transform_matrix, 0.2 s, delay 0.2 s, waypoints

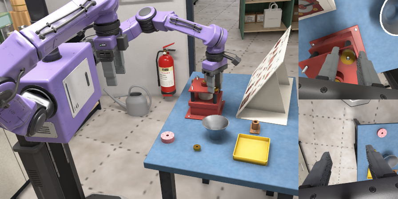R 340 -152 368, 0 0 -100, 0 100 0, 66. L 600 201 140, 0 0 -100, -62 -79 0, 36. Base. Camera 634 -855 710, -24 83 -50, 97 22 -11
right matrix: -1.000 0.001 0.002 0.340 0.001 1.000 -0.002 -0.152 -0.002 -0.002 -1.000 0.368; gripper: 0.066
left matrix: 0.787 -0.617 -0.002 0.600 -0.617 -0.787 0.003 0.201 -0.003 -0.001 -1.000 0.140; gripper: 0.036
base: 0.000 0.000 0.000

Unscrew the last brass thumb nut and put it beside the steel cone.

right matrix: -1.000 -0.003 0.005 0.340 -0.003 1.000 -0.003 -0.151 -0.005 -0.003 -1.000 0.368
left matrix: 0.933 -0.359 -0.004 0.600 -0.359 -0.933 0.000 0.201 -0.004 0.001 -1.000 0.139; gripper: 0.000
